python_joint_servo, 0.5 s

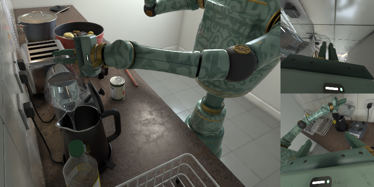R joints 52 45 5 136 -117 110 -6, 345 -186 1442, 47 77 -43, 75 -61 -27, 110. L joints 84 19 -85 55 59 -10 -74, 757 63 1297, 84 -52 -17, 2 -29 96, 10. Torso joints 505. Camera 741 645 1588, -32 -72 -61, -93 36 6
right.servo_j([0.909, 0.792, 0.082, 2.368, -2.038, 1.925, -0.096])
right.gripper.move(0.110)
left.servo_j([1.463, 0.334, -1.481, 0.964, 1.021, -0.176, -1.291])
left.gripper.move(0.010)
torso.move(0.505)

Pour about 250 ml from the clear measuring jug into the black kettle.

right.servo_j([0.909, 0.792, 0.084, 2.369, -2.038, 1.926, -0.096])
left.servo_j([1.451, 0.364, -1.463, 0.981, 1.025, -0.124, -1.283])
left.gripper.move(0.000)
